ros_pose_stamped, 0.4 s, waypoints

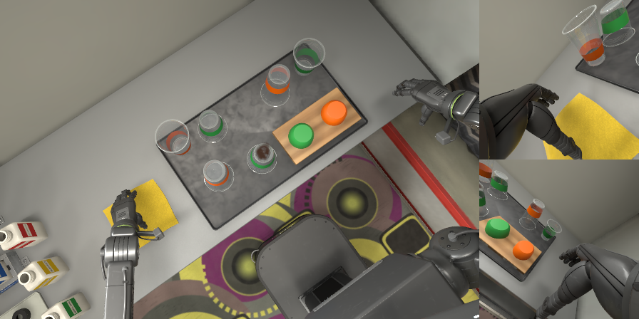R 373 -389 208, 0 0 -100, 100 0 0, 81, tips 13 -10 103, 18 89 104, 3 90 105, -11 90 102, -24 88 86. L 570 337 89, 0 -1 -100, -98 21 0, 81, tips 13 10 103, 18 -89 104, 3 -90 105, -11 -90 102, -24 -88 86. Base. Camera 388 95 1025, 14 -7 -99, -57 -82 -2
right_pose: {position: {x: 0.3733, y: -0.3891, z: 0.2085}, orientation: {x: -0.707, y: -0.707, z: 0.000, w: 0.001}}
right_gripper: {position: 0.0806}
right_thumb: {thumb_x: 0.0125, thumb_y: -0.0103, thumb_z: 0.1033}
right_index: {index_x: 0.0177, index_y: 0.0890, index_z: 0.1043}
right_middle: {middle_x: 0.0033, middle_y: 0.0896, middle_z: 0.1053}
right_ring: {ring_x: -0.0105, ring_y: 0.0899, ring_z: 0.1022}
right_little: {little_x: -0.0237, little_y: 0.0878, little_z: 0.0858}
left_pose: {position: {x: 0.5698, y: 0.3365, z: 0.0895}, orientation: {x: 0.629, y: -0.777, z: 0.002, w: 0.003}}
left_gripper: {position: 0.0806}
left_thumb: {thumb_x: 0.0127, thumb_y: 0.0103, thumb_z: 0.1033}
left_index: {index_x: 0.0177, index_y: -0.0891, index_z: 0.1042}
left_middle: {middle_x: 0.0033, middle_y: -0.0896, middle_z: 0.1052}
left_ring: {ring_x: -0.0105, ring_y: -0.0901, ring_z: 0.1021}
left_little: {little_x: -0.0237, little_y: -0.0879, little_z: 0.0857}
base: {forward: 0.0000, left: 0.0000, turn_left: 0.000}

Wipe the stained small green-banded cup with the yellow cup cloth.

right_pose: {position: {x: 0.3735, y: -0.3890, z: 0.2084}, orientation: {x: -0.707, y: -0.707, z: 0.000, w: 0.002}}
left_pose: {position: {x: 0.5685, y: 0.3574, z: 0.0133}, orientation: {x: 0.622, y: -0.783, z: 0.001, w: -0.001}}
base: {forward: 0.0002, left: -0.0001, turn_left: 0.000}
